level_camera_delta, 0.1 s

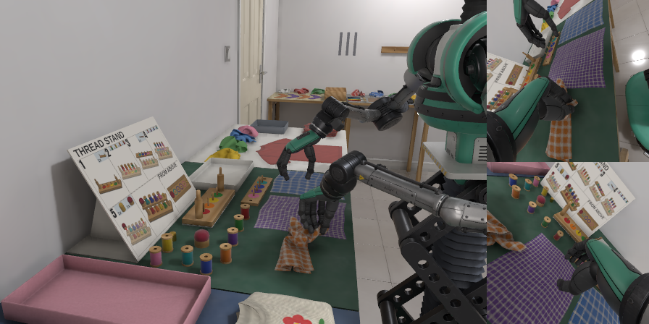R 163 377 1077, 1 100 -1, -100 1 -4, 47, tips 15 16 124, 21 78 125, 4 78 125, -13 78 122, -28 80 109. L 198 439 860, -1 100 1, 32 1 -95, 0, tips 16 -43 125, 21 -53 126, 4 -48 126, -13 -47 122, -27 -49 109. Base. Camera 496, 0 30 95, 100 -1 0

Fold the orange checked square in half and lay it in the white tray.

R497501478500500500499t500500500i500500500r500500500l500500500 L491495471500500500500t501482493i499511496m500507496r500500500l500500500 B500500500
